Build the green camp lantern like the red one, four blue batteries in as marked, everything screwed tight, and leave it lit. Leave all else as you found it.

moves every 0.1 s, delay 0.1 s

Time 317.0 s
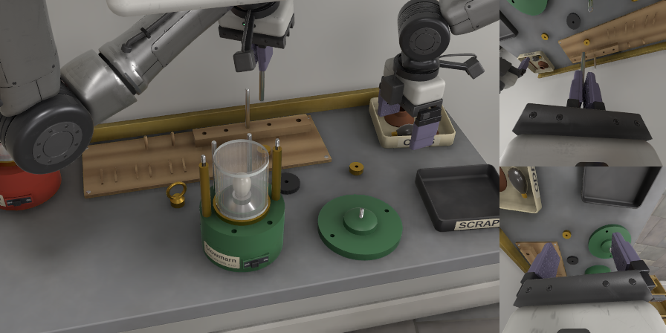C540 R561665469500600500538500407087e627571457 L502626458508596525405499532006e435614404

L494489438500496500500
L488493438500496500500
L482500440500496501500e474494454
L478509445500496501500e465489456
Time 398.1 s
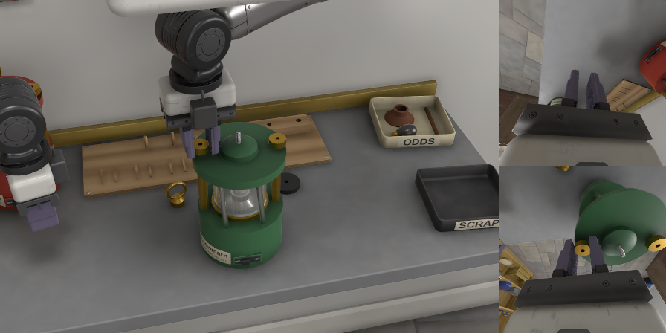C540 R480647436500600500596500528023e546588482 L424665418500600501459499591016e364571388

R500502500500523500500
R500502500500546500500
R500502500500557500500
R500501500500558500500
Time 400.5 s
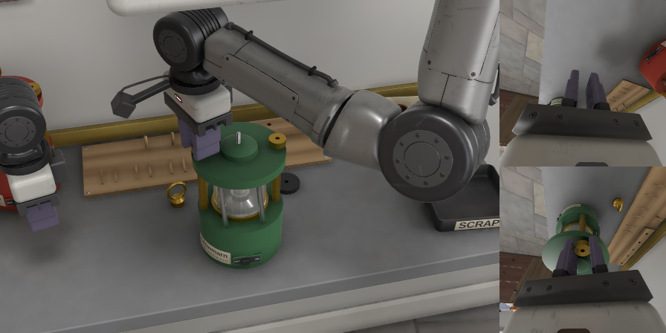C540 R480647436501600500463500593023e545609387 L424665418500600501459499591016e364571388

R500502500500557500500e500500498
R500502500500554500500e501501501
R500502500500535500500e502501502
R500502500500513500500
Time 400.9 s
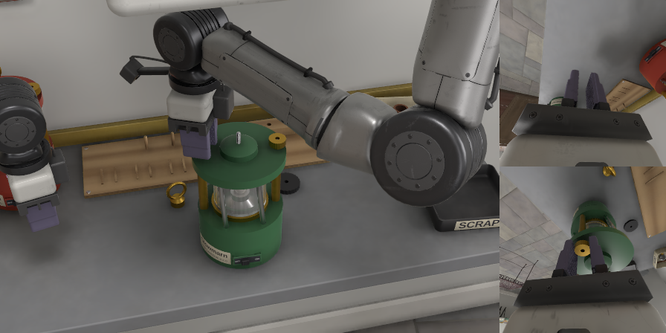C540 R480647436501600499539500592023e545609387 L424665418500600501459499591016e364571388

hold
hold
R500500500
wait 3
R500500500500500500510
R500500500500500500504
hold
hold
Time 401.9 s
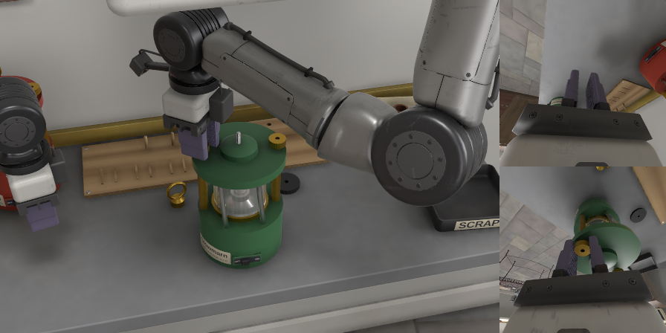C540 R480647436501600499544500590023e545609387 L424665418500600501459499591016e364571388

hold
hold
R500500500500491500507e499499498
R500499500500469500500e500500499
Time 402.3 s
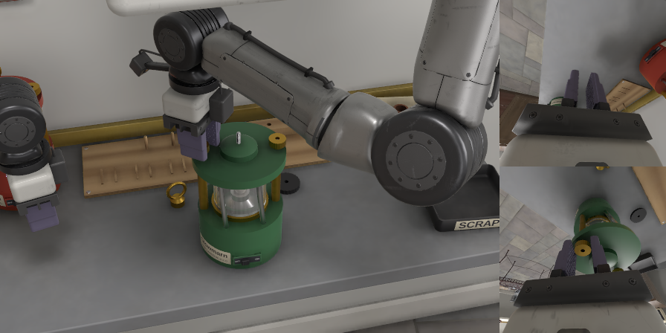C540 R480647436501600499539500592027e545608387 L424665418500600501459499591016e364571388

R499498500500450500500
R499499500501442501500
R501500501500441500500
R501500500500441500500
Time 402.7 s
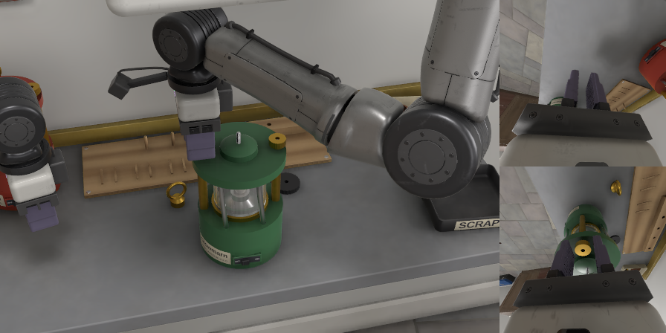C540 R480647436500600501462500593034e551612398 L424665418500600501459499591016e364571388

R499500500500441500500e519508548
R499500500500441500500e518505555
R500500500499441500500e515502558
R501500500499441500500
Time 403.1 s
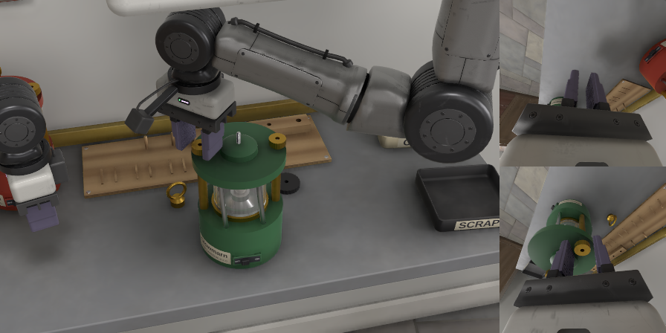C540 R479647436500600501405500531034e558615420 L424665418500600501459499591016e364571388

R500500500499441500500
R500500500500441500500e503492550
R499500500500441500500
R500500501500441500500
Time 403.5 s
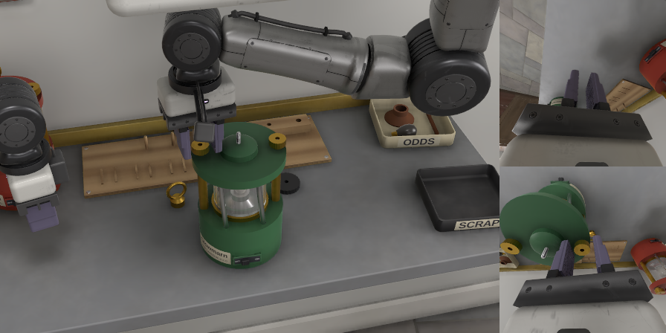C540 R480647436500600501415500447034e561612441 L424665418500600501459499591016e364571387

R500500500499441500500
R500500500499441500500e493483545
R500500500500442500500
R500500500500441500500
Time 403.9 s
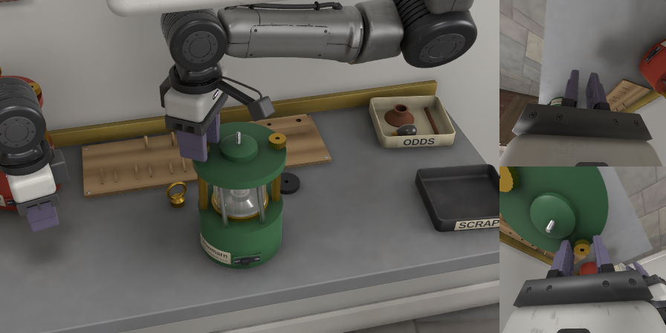C540 R480647436500600500486500401034e558605459 L424665418500600501459499591016e364571387

R500500499500441500500
R500500500500441500500
R500500500500442500500
R499499500500443500500e483478527
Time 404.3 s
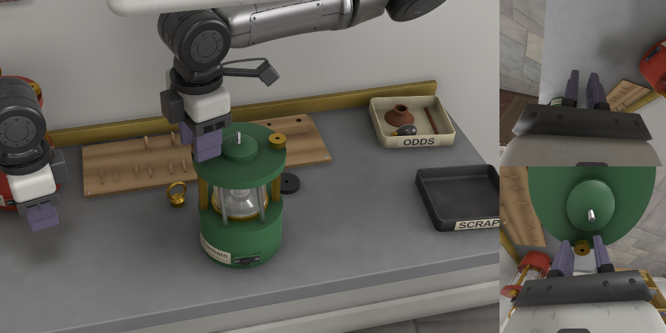C540 R480647436499600500566501425034e552595474 L424665418500600501459499591016e364571388

R499499500500443500500
R500500500500443499500
R500500500500442499500
R500500500499441500500
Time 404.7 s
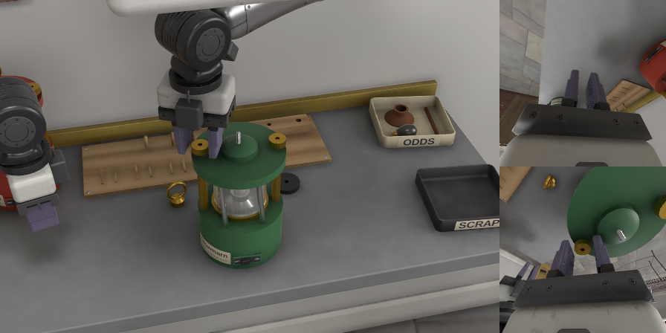C540 R480647436500600500600500500034e543585484 L424665418500600501459499591016e364571388

R500500500499441500500
R500500500500441500500
R500499500500441500500
R500499501500441500500
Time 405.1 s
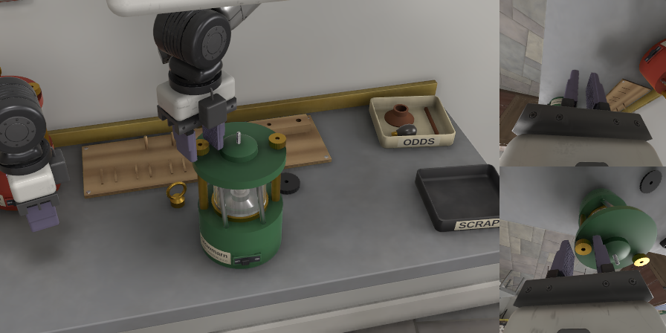C540 R480647435500600500564500576034e531572492 L424665417500600501459499591016e364571388

R500500501500442500493
R500501499500443500500e480480503
R500501499500448500486e492491501
R501500500499469500500
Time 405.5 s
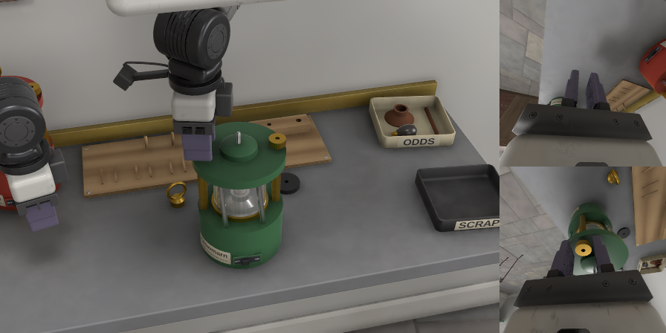C540 R480647435500600500488500599034e523563494 L424665418500600501459499591016e364571388

R500500501500489500500
hold
R500500499500500500494
hold
